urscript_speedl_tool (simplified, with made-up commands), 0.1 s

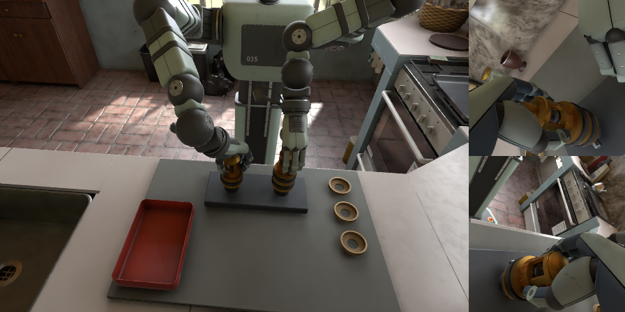R -2 502 491, 0 100 0, 77 0 63, 36, tips 13 16 104, 18 66 105, 3 64 105, -10 58 102. L 127 474 484, 0 100 -1, 0 1 100, 37, tips 14 -17 105, 18 -66 105, 3 -66 105, -10 -58 102. Base. Camera 610, 1 69 73, 100 -1 0

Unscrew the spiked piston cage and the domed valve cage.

right: speedl(in_tool([0.001, 0.005, 0.002, -0.06, -0.01, 1.95]), a=5)
right: rq_move(136)
right: set_thumb([-0.008, -0.015, 0.002])
right: set_index([0.000, 0.000, 0.000])
right: set_middle([0.000, 0.000, 0.000])
right: set_ring([0.000, 0.011, 0.000])
left: speedl(in_tool([-0.003, 0.004, 0.000, -0.07, 0.00, 1.92]), a=5)
left: rq_move(138)
left: set_thumb([0.001, 0.011, 0.001])
left: set_index([0.002, -0.013, 0.001])
left: set_middle([-0.006, -0.010, 0.000])
left: set_ring([0.000, -0.011, 0.000])
set_base([0.000, 0.000, 0.00])
